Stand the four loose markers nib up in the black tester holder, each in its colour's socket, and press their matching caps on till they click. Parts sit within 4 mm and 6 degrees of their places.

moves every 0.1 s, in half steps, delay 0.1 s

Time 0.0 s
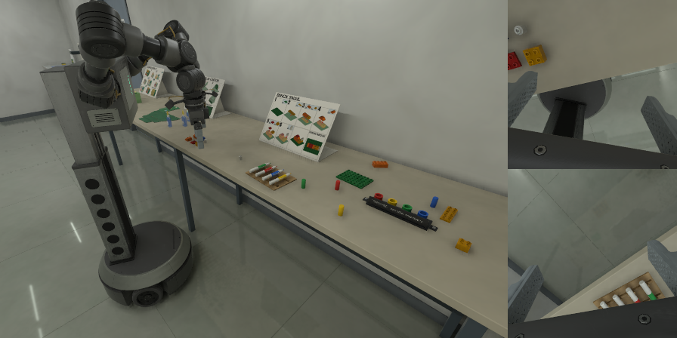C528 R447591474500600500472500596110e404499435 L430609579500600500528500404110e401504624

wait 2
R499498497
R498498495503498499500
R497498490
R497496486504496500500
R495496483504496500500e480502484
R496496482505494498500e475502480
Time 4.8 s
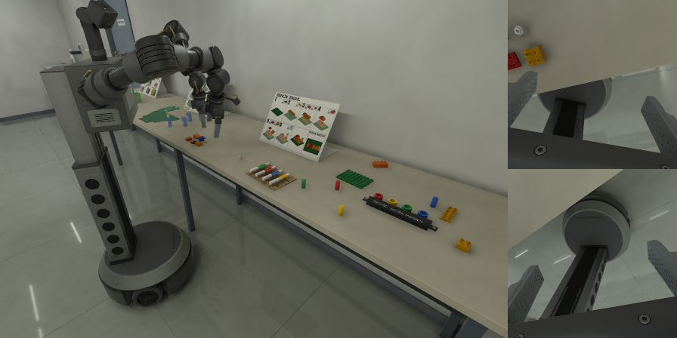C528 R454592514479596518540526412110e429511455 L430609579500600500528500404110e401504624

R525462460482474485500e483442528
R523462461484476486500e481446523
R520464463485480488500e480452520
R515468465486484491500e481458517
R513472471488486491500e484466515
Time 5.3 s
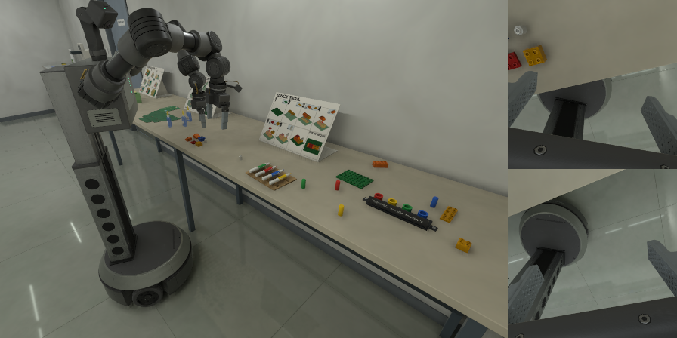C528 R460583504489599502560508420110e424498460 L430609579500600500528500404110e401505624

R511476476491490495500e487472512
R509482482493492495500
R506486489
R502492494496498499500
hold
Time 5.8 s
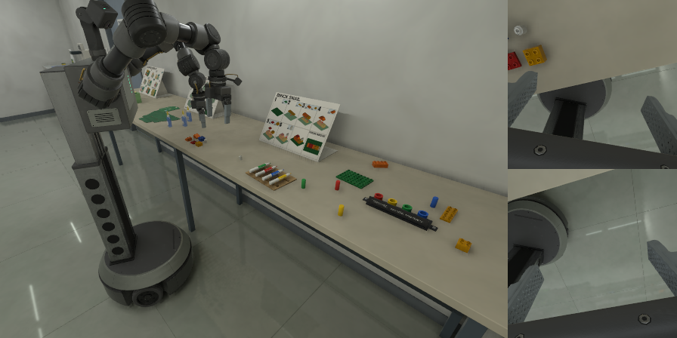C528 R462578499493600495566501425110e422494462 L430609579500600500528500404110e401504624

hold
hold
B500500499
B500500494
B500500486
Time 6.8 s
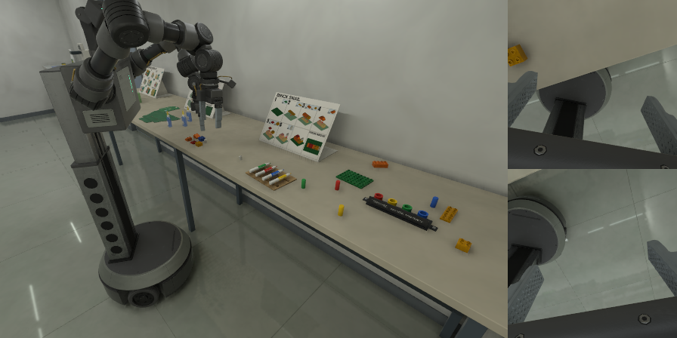C528 R454578481492600495556500417110e409494450 L432609564500600500515500401110e409504613

B500500440
B500500434
R499500497 B500500429
B500500425
L498498499 B500500421
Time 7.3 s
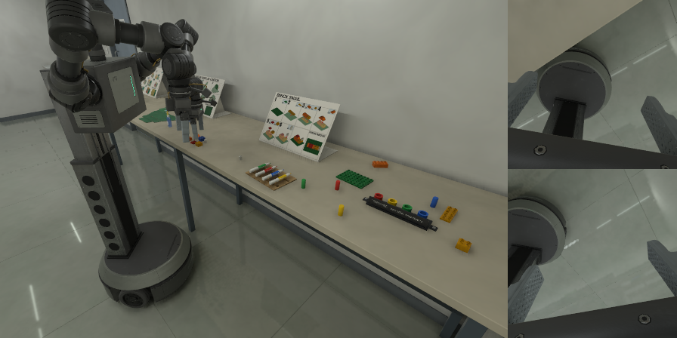C528 R428578446491600497531500405110e381494430 L430609533500600500488500401110e420504588

B500500418
B500500416
B500500416
R497500501 B500500414
B500500415
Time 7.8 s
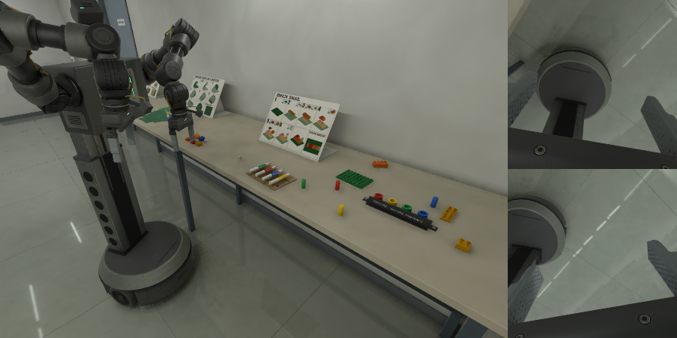C528 R389578418491600500500500400110e339494417 L417609499500600500458500409110e425504555

B500500417
B500500420
B500500423
R501498503 B500500427
B500500432
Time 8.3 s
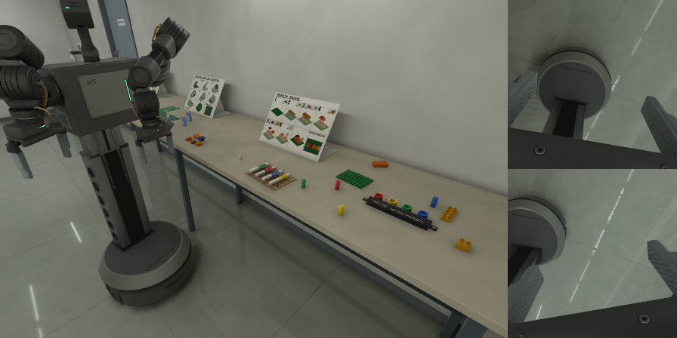C528 R348578403491600503472500404110e299494417 L397609473500600500434500425110e421504524

B500500436
B500500443
R502498501 L502500501 B500500450
B500500457
R504500501 B500500465
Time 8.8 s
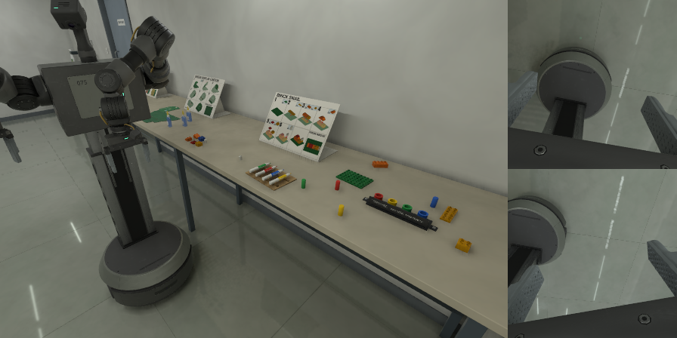C528 R318578400492600504454500411110e271494424 L380609460500600500421500439110e413504504

B500500472
R504500501 B500500481
L503500503 B500500489
R504498501 B501500498
B506500506
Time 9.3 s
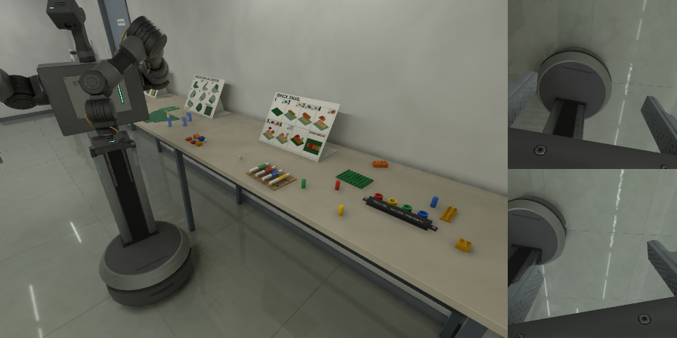C528 R311578400492600505450500413110e263494427 L376609457500600500418500443110e410504498

B512500514
B520500522
R506504496500498500500 B527501530
L505502498 B534501538
L507502498 B540502543
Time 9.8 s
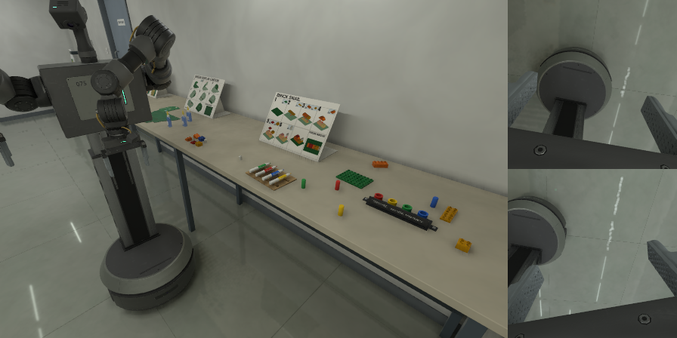C528 R332578391492600504459500409110e282494413 L391609453500600500423500436110e421504498

R506500500 B546502549
B551503555
B556503560
R504500500 B560504565
B565504569
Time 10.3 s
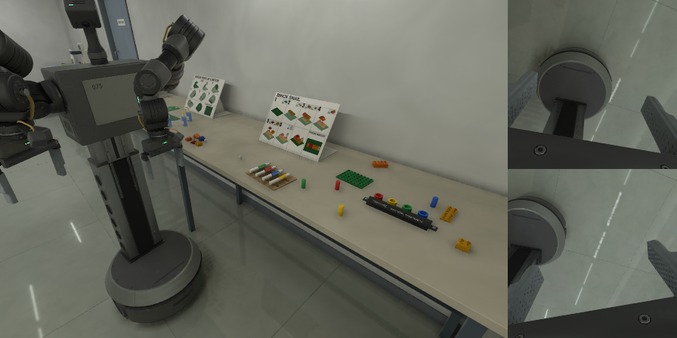C528 R384578377492600502479500402110e331494388 L429609450500600500439500421110e449504500

B568504572
L503500503 B570505575
B572505579
R502498505 B573505578
B574506579
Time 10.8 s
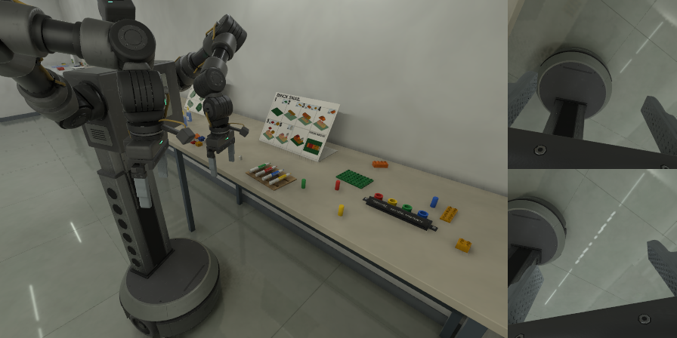C528 R464578376491600499510500400110e402494371 L485609459500600500466500406110e485504511

B574506580
B572505576
B571505574
B568505573
B565505569
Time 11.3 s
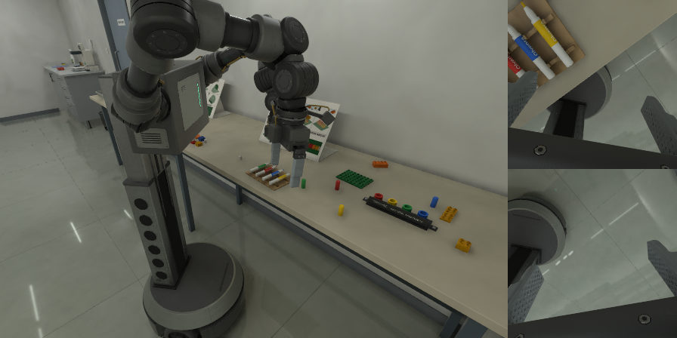C528 R529578394492600497535500406110e477494374 L527609480500600500491500400110e517504532

B560504564
B555504559
B551503554
B546503548
R496498499 B539502541
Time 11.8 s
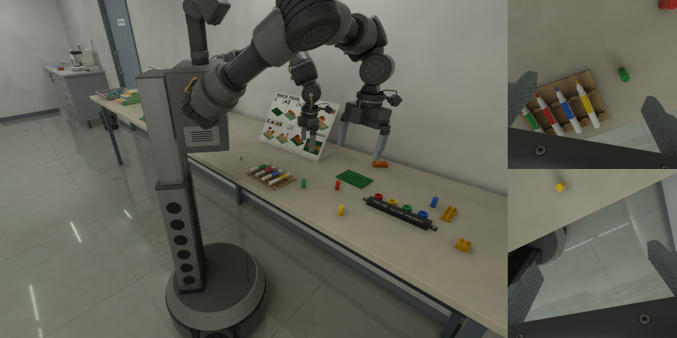C528 R581578424493600495556500417110e532494392 L559609508499600500514500401110e536504554

B533502534
B527502527
B520501520
R495498496 L495498496 B513501512
hold
